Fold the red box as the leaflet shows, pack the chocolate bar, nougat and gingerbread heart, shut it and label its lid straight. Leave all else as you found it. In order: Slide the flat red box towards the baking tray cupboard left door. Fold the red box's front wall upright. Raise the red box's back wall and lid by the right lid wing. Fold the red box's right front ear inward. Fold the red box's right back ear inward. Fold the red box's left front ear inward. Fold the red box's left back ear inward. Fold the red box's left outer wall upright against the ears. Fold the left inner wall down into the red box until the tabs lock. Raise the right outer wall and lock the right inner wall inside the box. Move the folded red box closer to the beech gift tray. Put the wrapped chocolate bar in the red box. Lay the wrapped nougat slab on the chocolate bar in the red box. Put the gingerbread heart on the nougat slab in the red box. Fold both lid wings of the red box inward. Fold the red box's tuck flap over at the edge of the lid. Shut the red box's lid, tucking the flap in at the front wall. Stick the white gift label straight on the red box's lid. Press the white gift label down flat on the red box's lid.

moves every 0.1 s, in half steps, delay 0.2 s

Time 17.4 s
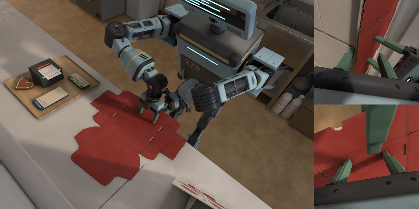C549 R517722417490599488574499433076e471651479 L529723422426537443475407472056e567654394

R502504508 L503492520500482500500
R502500506 L500492506500494500481
R500496502 L500492498
R500494502 L500490496500500502483
R500494502502498500500 L498490498
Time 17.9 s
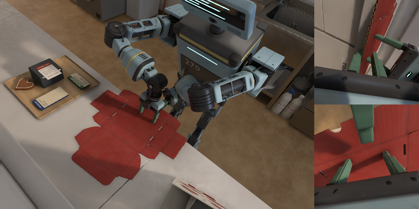C549 R517722418491599489574499433076e471651479 L529721425433537435478407469015e565658397

R494488502502498498497 L498492498504500496500
R464460500500500494500 L496490494525500481500
R428438500497502486495 L496486490548500466500
R398446501497504474500 L491484486558500457500e577456404
R382468502494504464496 L491488486560500455500e582466412
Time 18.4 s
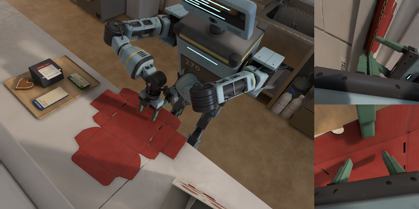C549 R514717418493599489575498434073e470649482 L529719425435544438474411464003e567655393

R372478502492504460500 L489488485560500455500e580482424
R372480502492502460496 L489490485560500457500e571500440
R374478502492502462500 L489492483560500457500
R380484502490504460500 L489496483560500455500
R398500505486506453500 L487500483560500455500
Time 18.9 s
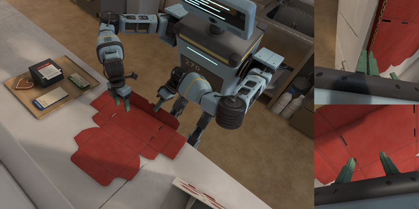C549 R480706418526595482567469432061e461653506 L526714421465591480446463424003e591649370

R418518506479508445500 L487502483560498455500
R438530507473510443500 L489504485556500459500
R452532504471510443500 L491506486552500461500
R464528504478508453500 L493510488550500461500
R474522503484506465500 L493512486552500459500
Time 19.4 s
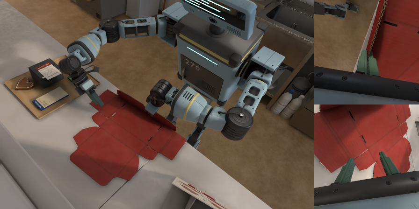C549 R458708420561572466542435437061e461665506 L523714416498596529444522420003e593659368

R484512501491504480500 L496510490540502468500
R492506500496502492500 L498506496519500483500
L502500504490500502500e504484494
L508496510465500522500
L511492511450500533500
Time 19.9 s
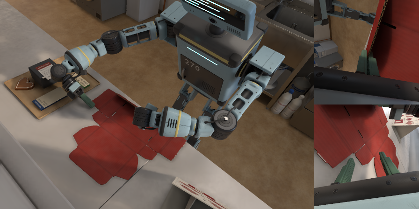C549 R451712420576547455519418446061e465674498 L521716414521576562455564437003e586669374

L513492515444500539500
R500502500 L513492517442500541500
L515490521442502539500e512432491
L521476525452504532500e496432504
L532438532479514515500e504440502
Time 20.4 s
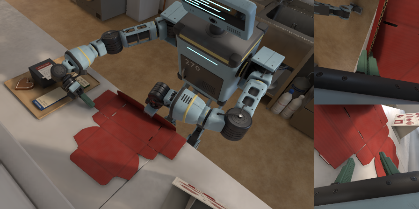C549 R451712420576547455519418446061e465674498 L524714417494597523443516419003e594657368

L542402538506520496500e512448499
L544382540519516483500e514450499
L542388542523508479500e506460504
L532408534519504481500e500472506
L521440525515502487500e500484504
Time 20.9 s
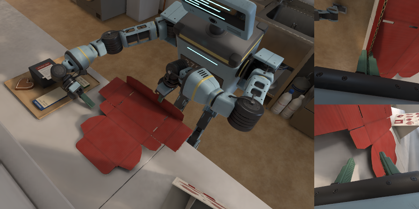C549 R452712420575547455519418446061e465674498 L533693427487599512434500425003e596639368

L511470511510500494500
L504490504
hold
L500500500
R504500498500500500497
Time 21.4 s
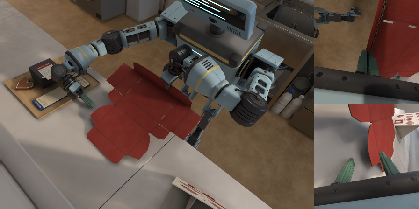C549 R452712420575547455519418446061e465674498 L537682431495598520434512426003e596636369

R513500485
R524500469e501496490
R541502446500500500497e507498478
R547502440500500500483e511502473
R532500460
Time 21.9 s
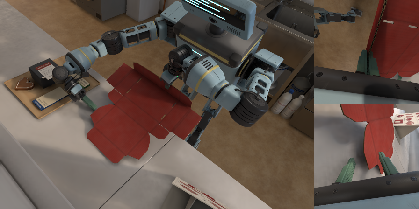C549 R457712414575547455519418446055e466674495 L537682431495598521434512426003e596637369

R509498488500502500486
hold
R500498502500500500486
hold
R502496500500500500493
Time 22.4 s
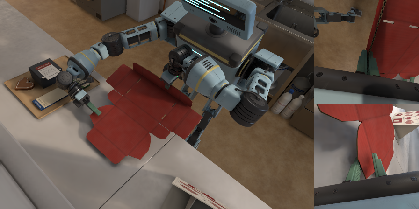C549 R461712409575548454519418446015e467674494 L537682431495598520435512425003e596636369

R502496500500500500493
R498496500496500502500 L500504500
R496490494481500515495 L498518498
R494482492467500530500 L496532498502502498500
R494474494460500536500 L496538498
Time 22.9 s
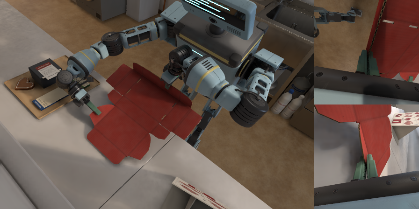C549 R460711408573548452523416451002e465674496 L537683431495598521434512426003e596638368

R496470498458500538500e481492569 L496540496
R502466500458498538500 L494542494496502504500
R506462502458498536500 L494542494492500506500
R510462507458496536500 L492542494490500508500
R517464513460496536500 L490542495489500511500e498506500
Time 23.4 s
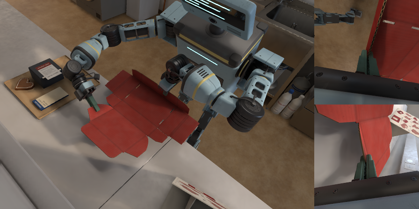C549 R459702408555548432552417483002e461673515 L537694430495598520434512426003e595644367

R525464521460496536500 L490540493489502513500e500502500
R531466526460494536500 L492536492487502515500
R538472530462492534500 L490534493485500515500
R540476534462490534500 L492532494485500515500
R542478538460488532500e515514561 L492528496483502517500
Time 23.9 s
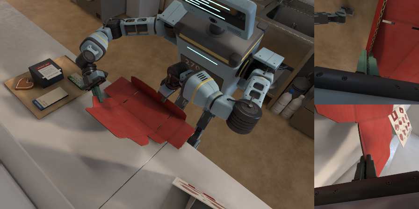C549 R464692413539535415579439511002e463675534 L536705429486598511434499425003e595646367

R544480542459486530500 L496524498479502517500
R548484546459484530500 L498520500475500517500
R548490548459482530500 L498518500475502519500
R548498548461480530500 L498518500475502519500
R548500546463476530500e535554526 L498514502477502517500
